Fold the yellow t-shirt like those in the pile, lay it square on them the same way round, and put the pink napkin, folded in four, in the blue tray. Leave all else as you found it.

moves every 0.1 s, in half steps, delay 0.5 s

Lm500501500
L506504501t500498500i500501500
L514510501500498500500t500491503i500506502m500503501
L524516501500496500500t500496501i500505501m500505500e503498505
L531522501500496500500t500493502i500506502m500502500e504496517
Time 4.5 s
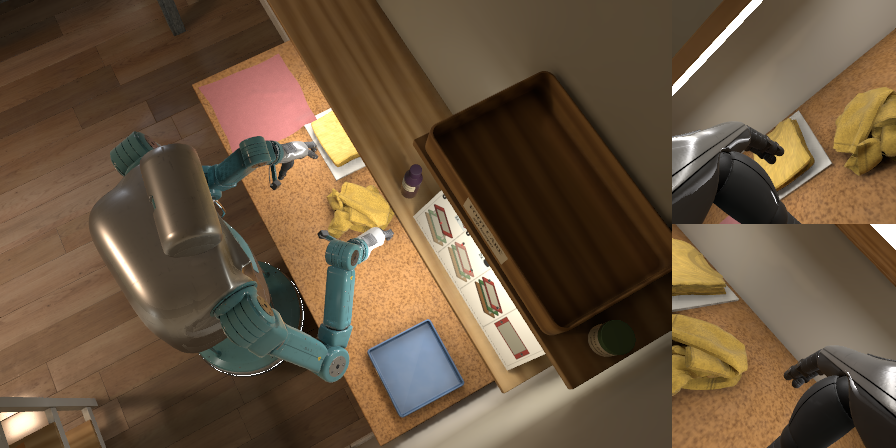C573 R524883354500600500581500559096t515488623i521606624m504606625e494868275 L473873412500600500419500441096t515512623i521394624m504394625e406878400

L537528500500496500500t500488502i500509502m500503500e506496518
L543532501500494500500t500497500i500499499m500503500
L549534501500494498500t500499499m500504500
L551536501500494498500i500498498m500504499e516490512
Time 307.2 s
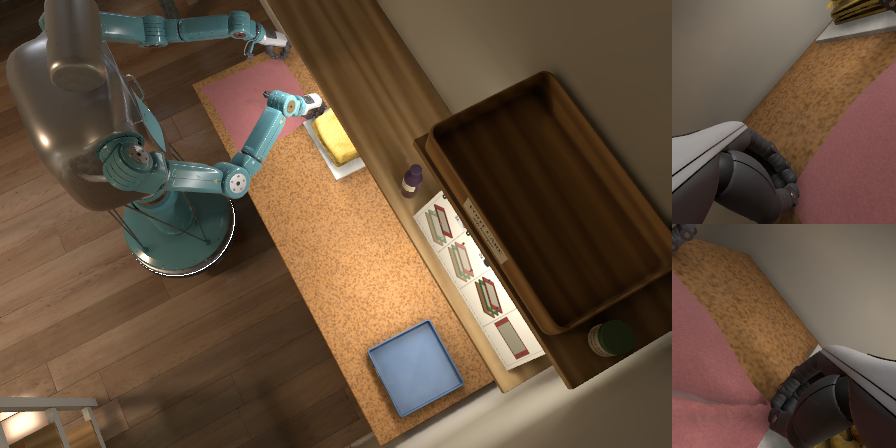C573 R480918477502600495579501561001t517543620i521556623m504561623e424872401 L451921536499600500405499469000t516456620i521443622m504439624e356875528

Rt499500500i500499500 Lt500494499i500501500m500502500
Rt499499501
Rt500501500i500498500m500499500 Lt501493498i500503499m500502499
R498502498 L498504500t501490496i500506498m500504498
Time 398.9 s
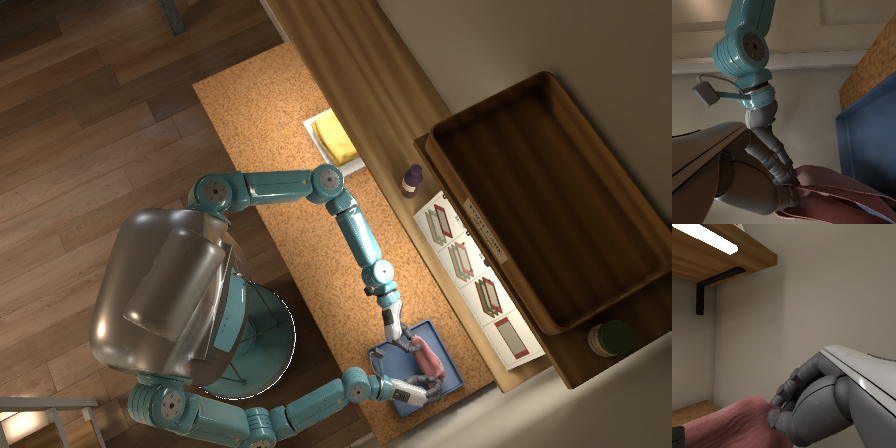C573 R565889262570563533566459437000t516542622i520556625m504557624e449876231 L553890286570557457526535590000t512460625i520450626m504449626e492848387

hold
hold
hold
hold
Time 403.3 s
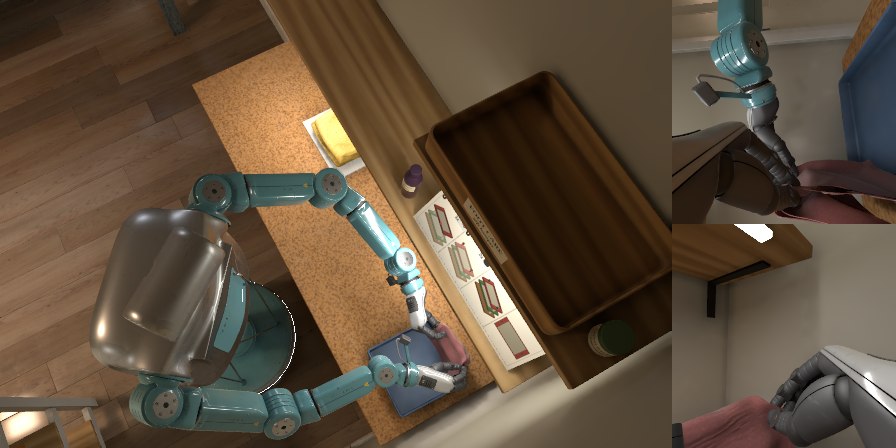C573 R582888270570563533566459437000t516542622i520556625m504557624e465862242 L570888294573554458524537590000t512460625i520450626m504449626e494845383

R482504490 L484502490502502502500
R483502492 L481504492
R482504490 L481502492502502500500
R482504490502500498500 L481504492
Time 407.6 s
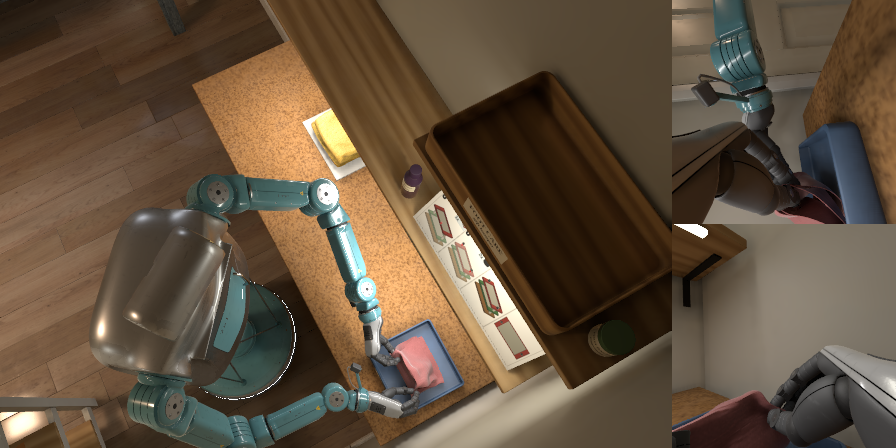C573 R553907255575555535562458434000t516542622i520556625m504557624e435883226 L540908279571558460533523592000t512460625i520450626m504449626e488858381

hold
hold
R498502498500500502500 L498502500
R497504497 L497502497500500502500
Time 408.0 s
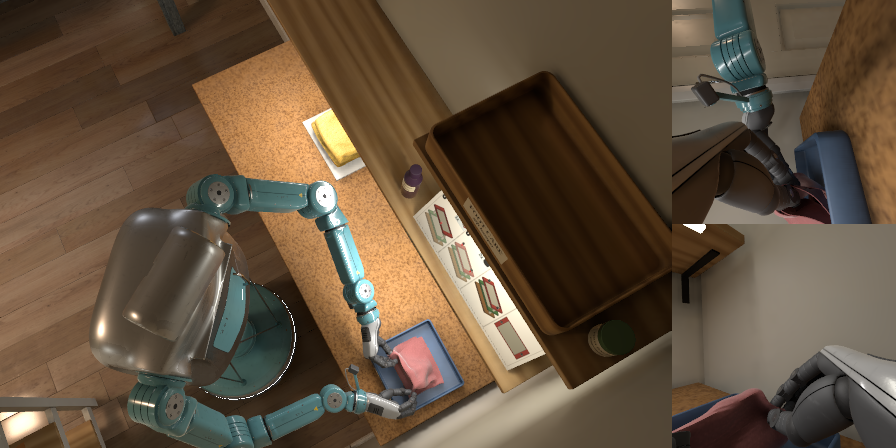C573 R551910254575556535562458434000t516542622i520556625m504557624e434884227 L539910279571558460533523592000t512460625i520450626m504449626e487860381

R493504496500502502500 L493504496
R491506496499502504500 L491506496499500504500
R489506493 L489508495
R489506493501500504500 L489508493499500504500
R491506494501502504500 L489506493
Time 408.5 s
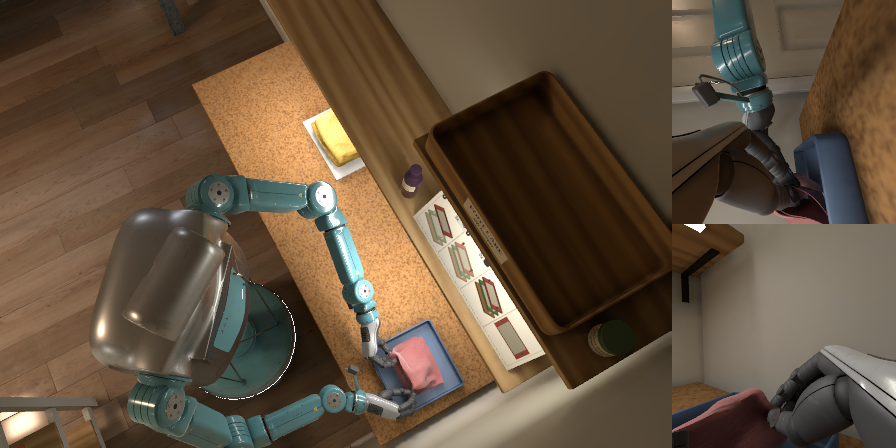C573 R551910254575556535562459434000t516542622i520556625m504557624e433884226 L539910278571558460533523591000t512460625i520450626m504449626e487860381

R493506496499502504500 L491506496501500504500
R493506496499502504500 L493504496
R493504496 L495502497
R497502497
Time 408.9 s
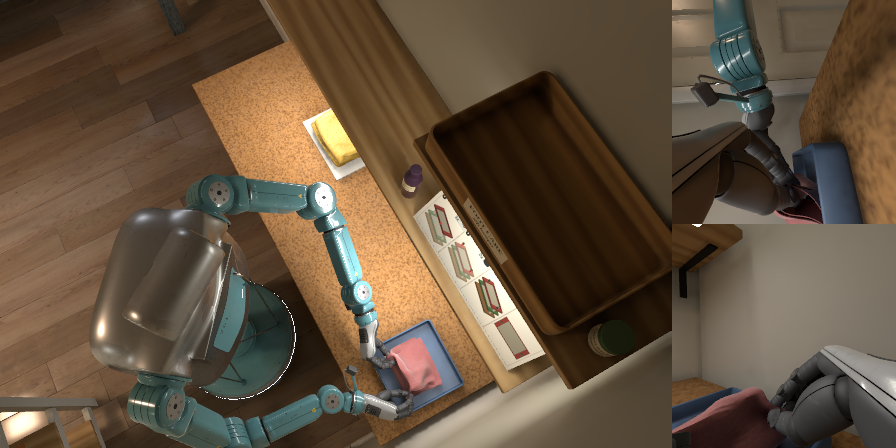C573 R549912253574558535563460433000t516542622i520556625m504557624e432884225 L537912278569560459532525591000t512460625i520450626m504449626e486861380

hold
hold
R502500500 L502502502
R503500503 L503502503
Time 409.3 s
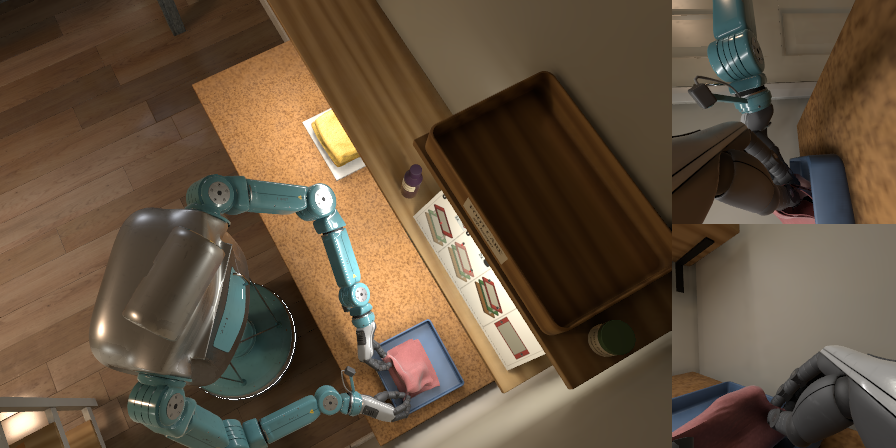C573 R547913252573560534563462433000t516542622i520556625m504557624e431884224 L535913276568561459532525591000t512460625i520450626m504449626e486861379

R507502504500500498500 L507502504
R509504504 L509502504502500498500
R509502504502500498500 L509502506
R511502505502500498500 L509502506502500498500
R511502507501500496500 L511504507502500498500
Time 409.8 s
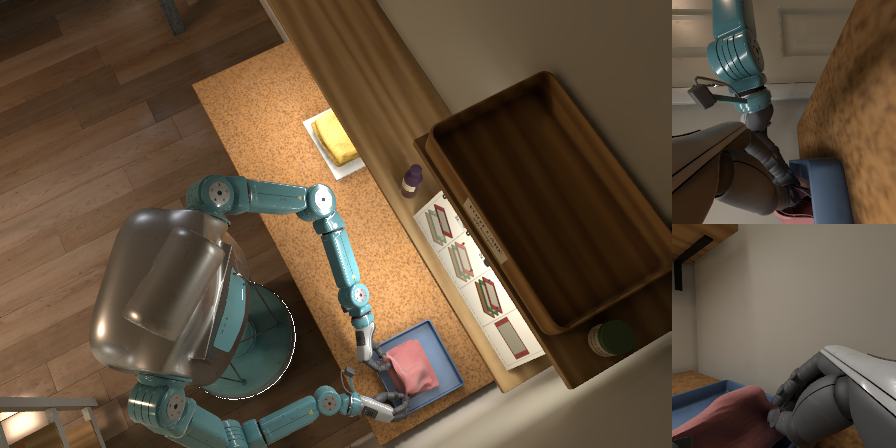C573 R547913252572560534563462433000t516542622i520556625m504557624e431884224 L535913276568561459532525591000t512460625i520450626m504449626e486862379

R513504507501500496500 L513504507503500497500
R513504507 L513504507
R513502505502500498500 L513502507501500496500
R511504505503500497500 L513502507
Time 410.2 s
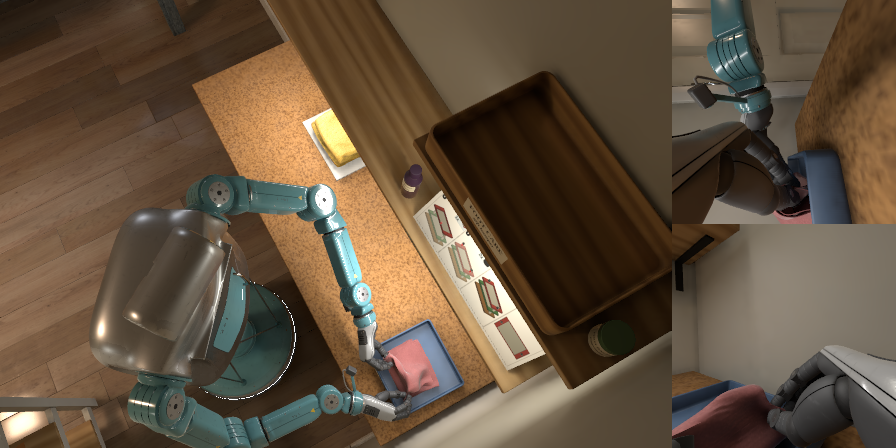C573 R549914253573559534563462432000t516542622i520556625m504557624e432884226 L536913277568561460532524592000t512460625i520450626m504449626e486861379

R511504505 L511504507502500498500
R509502506500500498500 L509502504502500498500
R509502504500500498500 L509502504502500498500
R507502504 L507502504
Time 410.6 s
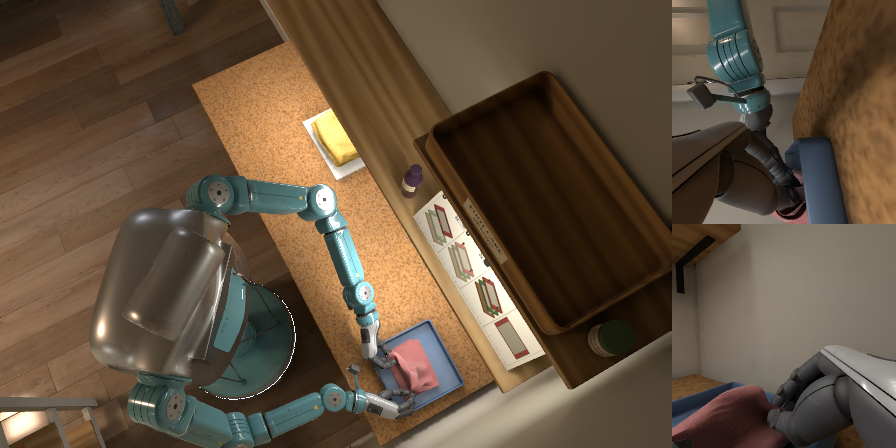C573 R551914254574557535562461432000t516542622i520556625m504557624e434884229 L539914278569561461533522592000t512460625i520450626m504449626e487860379

R506502501500500498500 L505502503
hold
R502500500
L500500500500500498500
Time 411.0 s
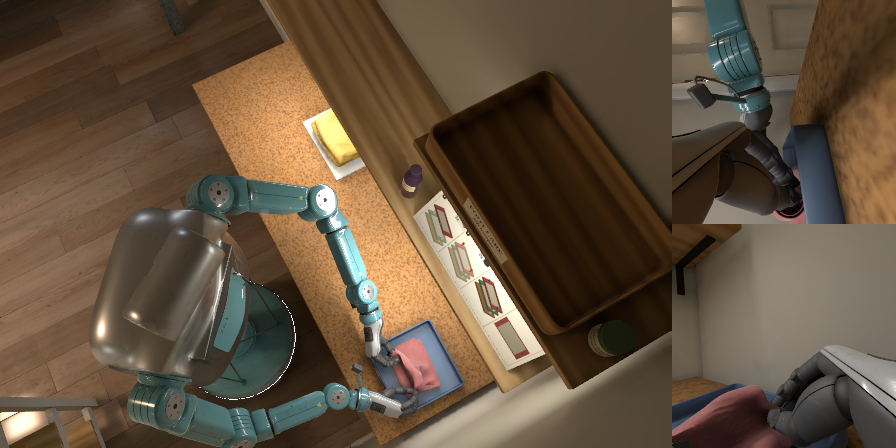C573 R554915255575556536562461432000t516542622i520556625m504557624e436884232 L541915280570560461533521592000t512460625i520450626m504449626e487860378

R500500500
hold
L498500500
R498500500 L496500499
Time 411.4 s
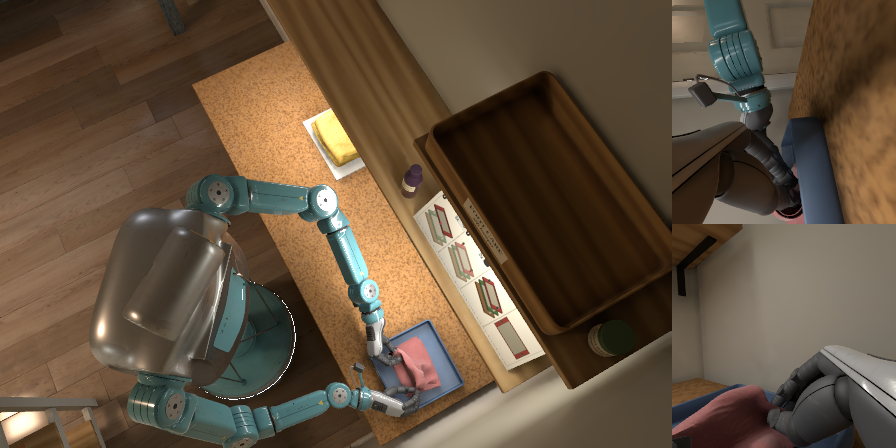C573 R555915256576555536561460432000t516542622i520556625m504557624e437884233 L543915280570560462533520592000t512460625i520450626m504449626e488860378

R497500497 L496498499
R493498496 L495498497
R491498494 L493498496500500502500
R491498494500502502500 L489498495
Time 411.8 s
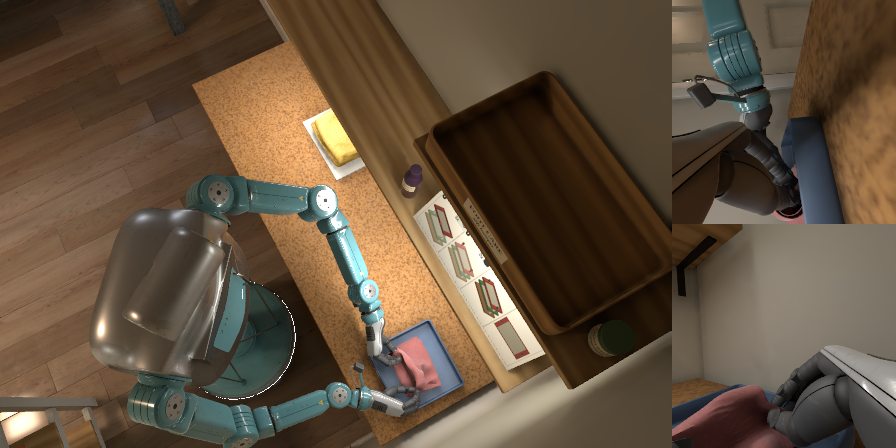C573 R555915256576555536561460431000t516542622i520556625m504557624e437884233 L543915280571559462533519592000t512460625i520450626m504449626e487860378

R489498493 L489496495
R489496495 L489498495
R489496495 L489496493
R489496493502500500500e494498482 L489496493
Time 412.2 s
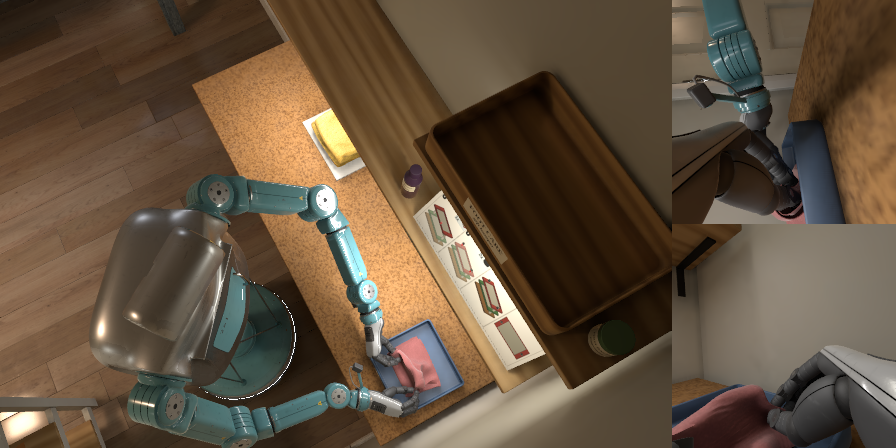C573 R554915255576555536561460431000t516542622i520556625m504557624e436885233 L542915280571559462533520592000t512460625i520450626m504449626e487860378

R489498493502500502500e494498482 L489498495500500502500
R491498494 L491498496
R491498496 L491498496
R493498496 L493498496
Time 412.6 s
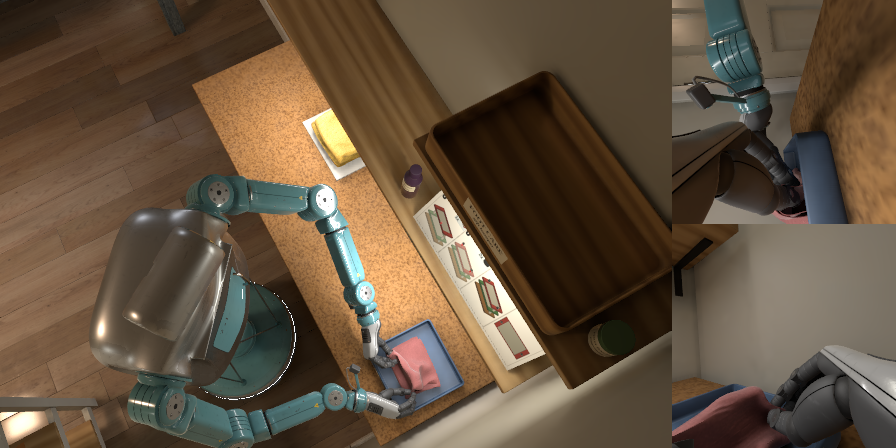C573 R551914254575555535561461431000t516542622i520556625m504557624e434885231 L539914279570560462533520592000t512460625i520450626m504449626e487860379

R495498497 L495498497
hold
L498500500
hold
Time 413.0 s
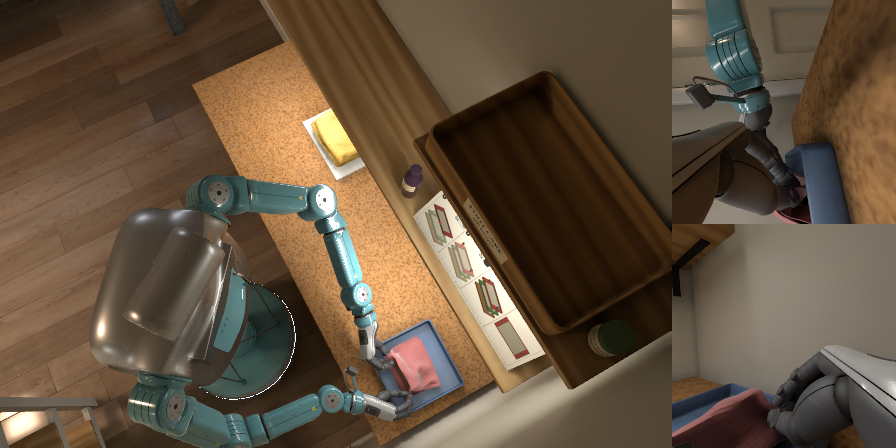C573 R549914253575556536561462431000t516542622i520556625m504557624e432885228 L537914277570560462533520592000t512460625i520450626m504449626e487860379

hold
L500500500
Lt504485495i500509496m501506497
L498500498t503497498i501497500m500498498
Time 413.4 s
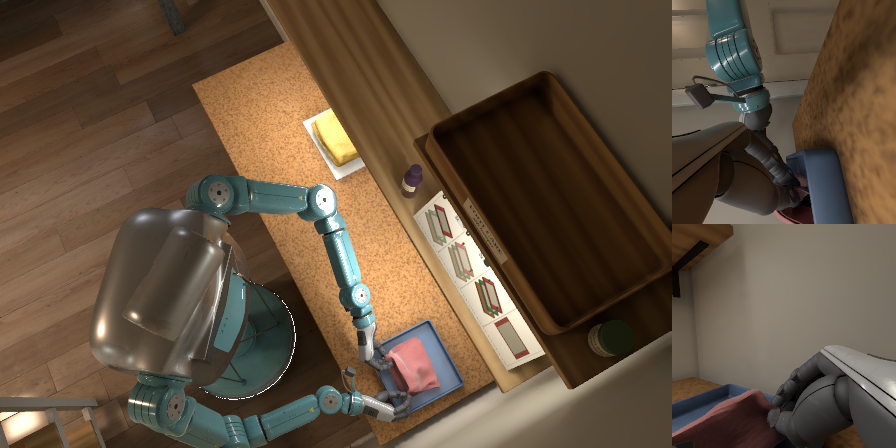C573 R548914253575556536561462431000t516542622i520556625m504557624e431885227 L536913277570560462533520592000t512460625i520450626m504449626e487860379

L499498496t503499499i501498500m500499499
L499498496t503505499i500491500m500493499
L499498496t502503500i500496500m500497500
L497498495t501508500i500491499m500492500
Lt500503500i500497500m500498500
L498496502t500506500i500494500m500494500
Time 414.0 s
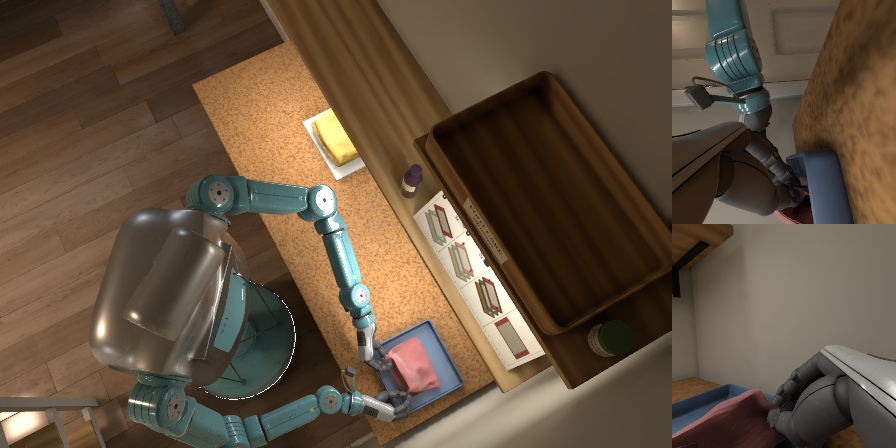C573 R548914253575556536561462431000t516542622i520556625m504557624e431885227 L536913276570560462533520592000t513460625i521448626m504447626e487861379

L496496507t500503500i500498500m500498500
L493496513t500504500i500497500m500496500
L490496516
L491494521
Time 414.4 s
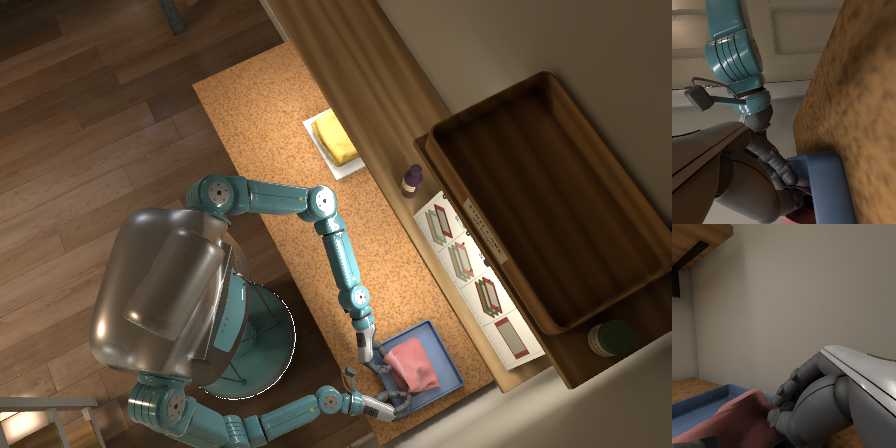C573 R548914252575556536561462431000t516542622i520556625m504557624e431885227 L536913276570560462533520592009t515465624i521441625m504441625e487861378

L489494520i500499500
L489494522
L489494524t500501500i500499500m500499500
L489494524
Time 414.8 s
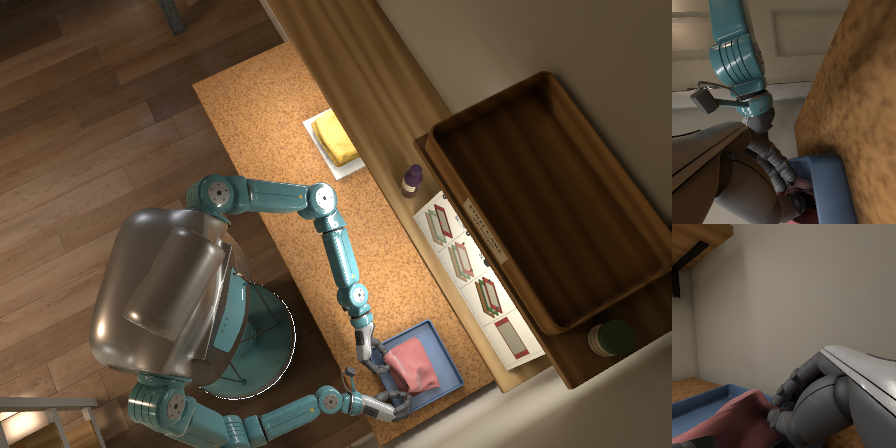C573 R548914252575556536561462431000t516542622i520556625m504557624e431885227 L534912277570560462533520592017t515469624i521437625m504437625e487860380

L489492524i500499500
L488490526t500501500
L489488530m500499500
L489484532
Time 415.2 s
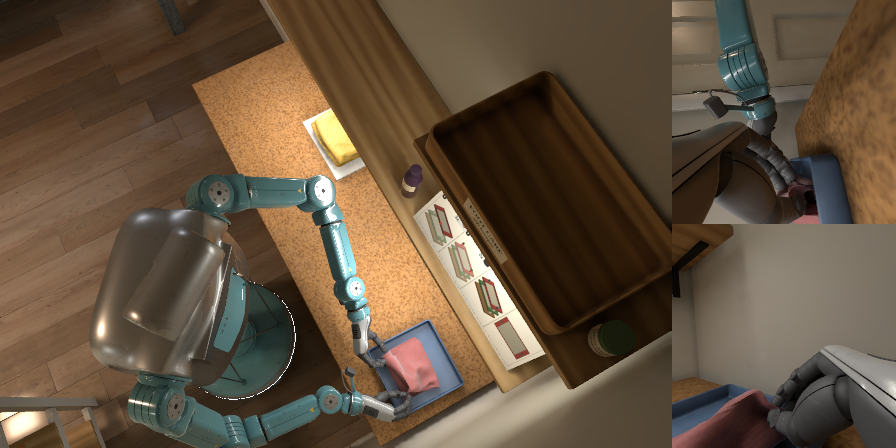C573 R548914252575556536561462431000t516542622i520556625m504557624e431885227 L532911282570560462533520592019t515470624i521436625m504436625e486860385

L487482532t500501500i500499500
L490484528
L493490521
L495494511
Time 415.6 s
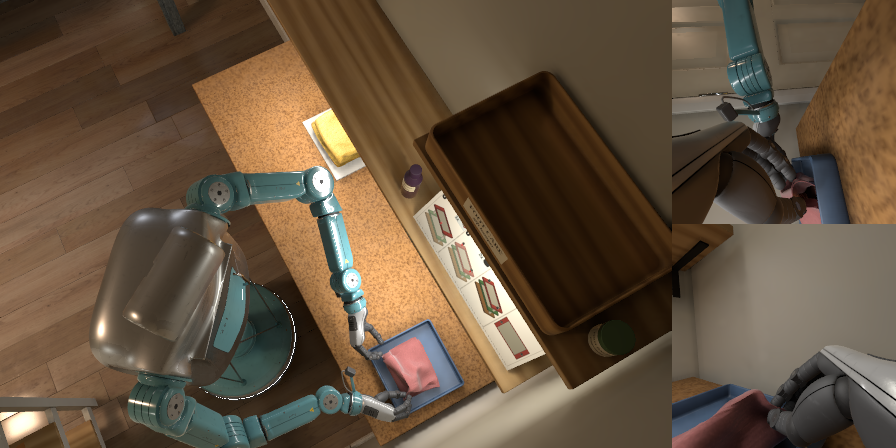C573 R548914252575556536561462431000t516542622i520556625m504557624e431885227 L530909287570560462533520592021t515471624i521435625m504435625e485859391

L497498503
hold
hold
L500498502495498503500
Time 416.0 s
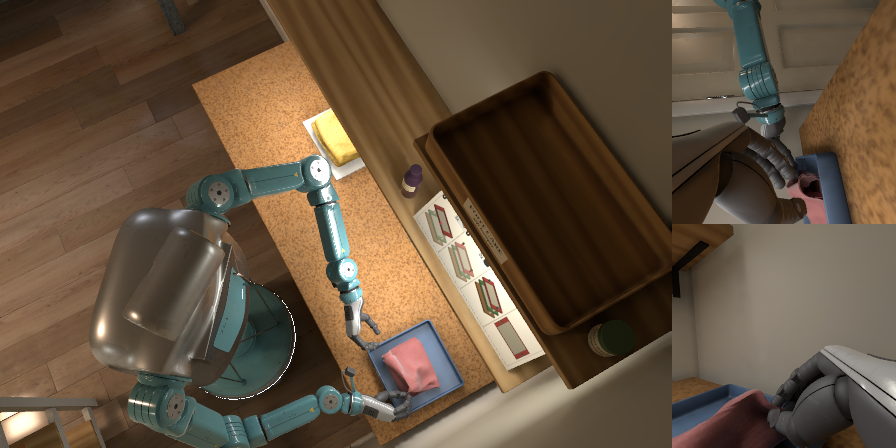C573 R548914253575556536561462431000t516542622i520556625m504557624e431885227 L527906294570560462533520592022t515472624i521434625m504434625e483856398

L499496504493496505500
Rt500505498i500495498m500499500 L497496505490492506500
Rt499497501i501500500m500502501 L495494505490490508500
Rt499492503i501504501m500504502 L494494507488488510500
Rt499490502i500506501m500505501 L496492509485486511500t500501500m500499500
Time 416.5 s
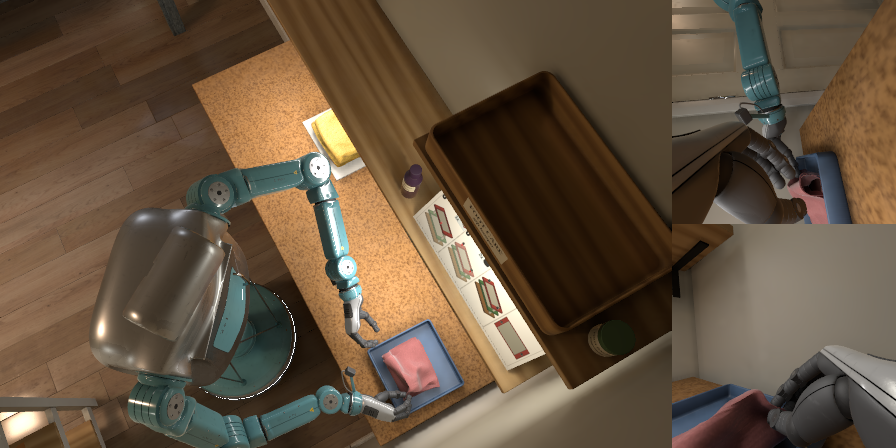C573 R548914252575556536561462431000t516542622i520556625m504557624e431885227 L527905295570560462533521592023t515472624i521434625m504434625e483855400

R500498500t499491502i500507501m500505501 L493492511483486511500
Rt500496500i500503500m500502500 L493490511481484510500
Rt500496500i500504500m500503500 L493492511481482512500
R498498500 L494490509480482514500i500499500
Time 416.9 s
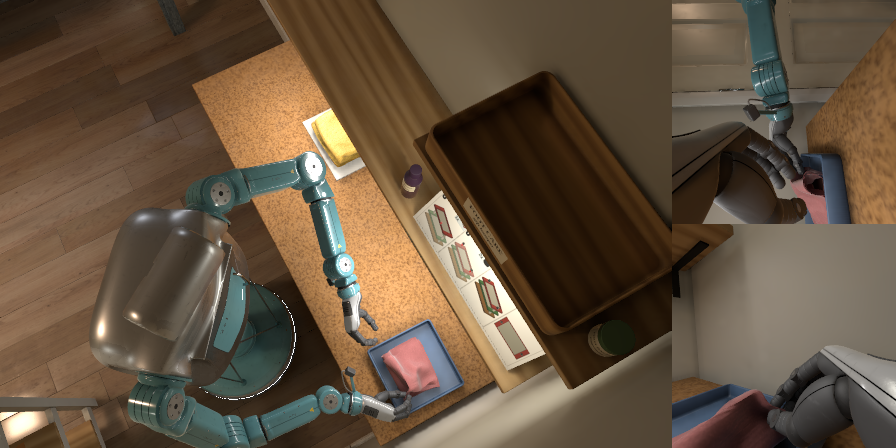C573 R548914253575556536561462431001t516541622i521556624m504558624e431885227 L526904296569561461526529592023t515472624i521434625m504434625e479859402

R497492497i500502500 L493490511482484515500
R493488496t500498500i500501500m500502500 L492490510483484513500
R487482495m500501500 L493490511483482513500
R483478494i500501500m500501500 L494488509483482513500t500501500m500499500
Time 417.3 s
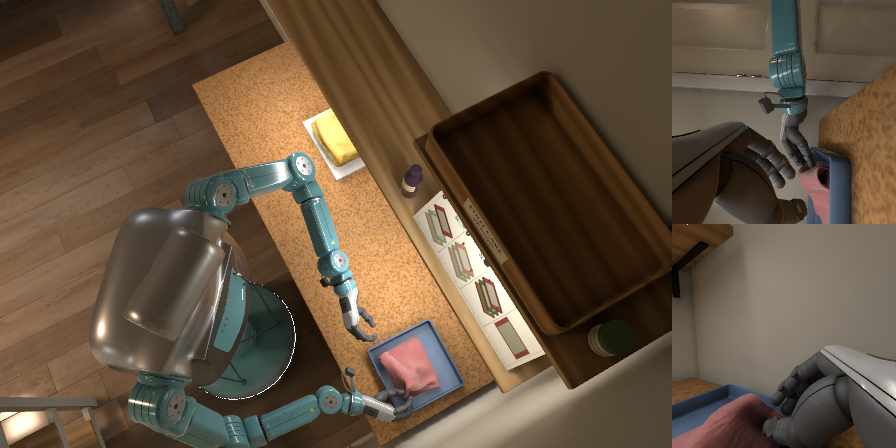C573 R548913253575556536561462431016t515532624i521562625m504562625e431885227 L525902298568562461513542590024t515473624i521434625m504434625e472866404

R483474492 L493488511483484511500
R483474494 L494490509485486511500
R485474495 L496492509487486511500
R488476497t500499500m500501500 L496490507490488510500i500499500
